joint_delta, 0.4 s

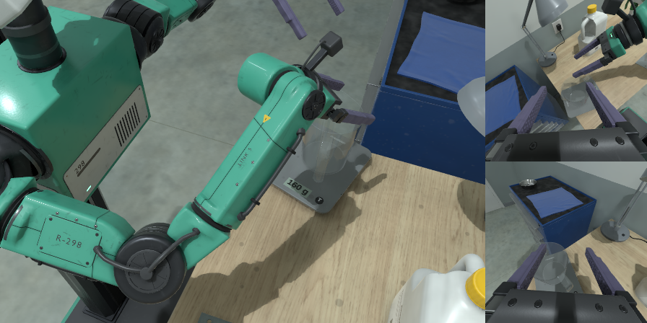R joints 71 0 -52 83 -132 69 20, 491 225 245, 49 66 -57, 76 -64 -8, 80. L joints -14 70 64 114 -80 92 -21, 393 318 332, 71 -31 -63, -51 -84 -16, 80. Torso joints 786. Camera 512 -356 755, -23 58 -78, 93 37 0

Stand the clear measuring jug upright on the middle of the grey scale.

R517500511503512520503501
